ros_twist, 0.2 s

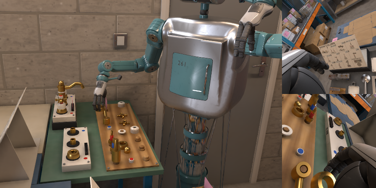R 235 -457 86, -1 0 -100, 94 34 -1, 42, tips 16 19 124, 22 74 125, 4 76 126. L 401 318 530, 0 0 -100, -100 0 0, 96, tips 15 12 123, 21 -106 124, 4 -106 125. Base. Camera 1289 598 696, -75 -56 -34, -61 79 3

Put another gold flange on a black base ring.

right_twist: {linear: {x: 0.279, y: 0.038, z: 0.004}, angular: {x: 0.00, y: 0.00, z: 0.00}}
right_gripper: {position: 0.027}
right_thumb: {thumb_x: 0.000, thumb_y: 0.000, thumb_z: 0.000}
right_index: {index_x: 0.000, index_y: 0.000, index_z: 0.000}
right_middle: {middle_x: 0.000, middle_y: 0.000, middle_z: 0.000}
left_twist: {linear: {x: 0.000, y: 0.000, z: 0.000}, angular: {x: 0.00, y: 0.00, z: 0.00}}
left_gripper: {position: 0.096}
left_thumb: {thumb_x: 0.000, thumb_y: 0.000, thumb_z: 0.000}
left_index: {index_x: 0.000, index_y: 0.000, index_z: 0.000}
left_middle: {middle_x: 0.000, middle_y: 0.000, middle_z: 0.000}
cmd_vel: {linear: {x: 0.000, y: 0.000}, angular: {z: 0.00}}
